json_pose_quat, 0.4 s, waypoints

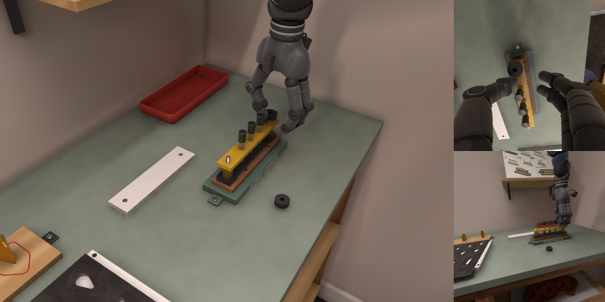R 749 -325 966, 0 -1 -100, -99 -13 0, 38, tips 0 -34 178, 15 27 178, -15 26 178. Base. Camera 297 172 1403, 60 -50 -62, -61 -79 4
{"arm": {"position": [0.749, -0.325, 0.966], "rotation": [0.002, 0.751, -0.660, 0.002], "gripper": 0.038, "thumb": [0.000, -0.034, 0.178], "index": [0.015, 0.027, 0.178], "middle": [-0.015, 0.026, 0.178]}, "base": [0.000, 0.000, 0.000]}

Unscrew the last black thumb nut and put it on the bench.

{"arm": {"position": [0.734, -0.360, 0.966], "rotation": [0.002, 0.751, -0.660, -0.001], "gripper": 0.031, "thumb": [0.000, -0.026, 0.176], "index": [0.015, 0.027, 0.179]}}
